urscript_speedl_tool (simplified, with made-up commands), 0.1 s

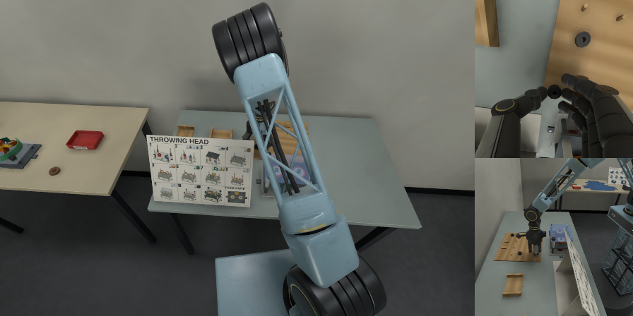R 97 828 732, 0 100 0, 100 0 3, 24, tips 0 -23 175, 30 22 177, 0 24 178, -30 20 177. Base. Camera 1713, 0 79 62, 100 0 0

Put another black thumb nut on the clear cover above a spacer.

speedl(in_tool([-0.063, 0.004, -0.248, 0.02, 0.02, -0.45]), a=5)
rq_move(240)
set_thumb([0.000, 0.000, 0.000])
set_index([0.000, 0.000, 0.000])
set_middle([0.000, 0.000, 0.000])
set_ring([0.000, 0.000, 0.000])
set_base([0.000, 0.000, 0.00])
